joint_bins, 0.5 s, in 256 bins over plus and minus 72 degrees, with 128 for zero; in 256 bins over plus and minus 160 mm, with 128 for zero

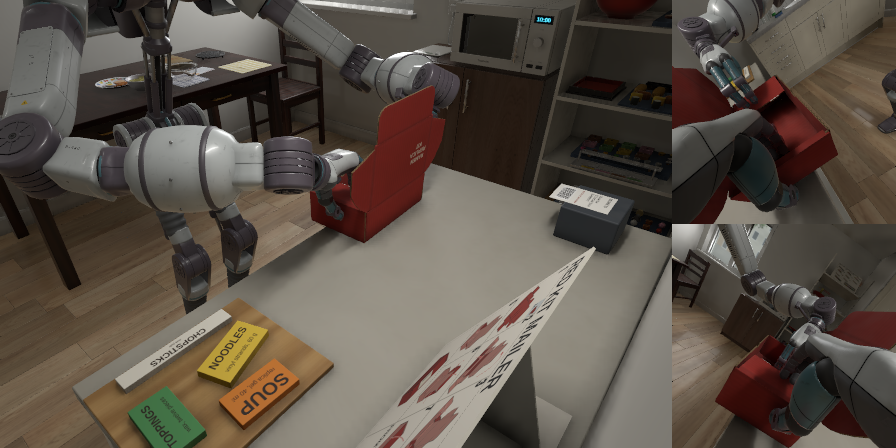R joints 70 37 -60 85 113 -61 -69, 690 -24 76, -3 38 -92, -9 92 38, 53, tips 21 21 153, 30 94 155, 6 95 154. L joints 58 36 -40 90 79 -84 -57, 682 167 25, -1 8 -100, 1 100 8, 54, tips 21 -21 153, 30 -96 154, 6 -95 154. Torso joints 516. Base. Camera 1247 -659 565, -57 61 -54, 74 67 -2

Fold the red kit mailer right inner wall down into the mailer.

142 124 112 131 102 121 153 91 128 132 128 128 123 127 128 127 128 128 128 128 128 128 128 128 129 128 128 128 128 128 129 127 128 129 128 128 128 128
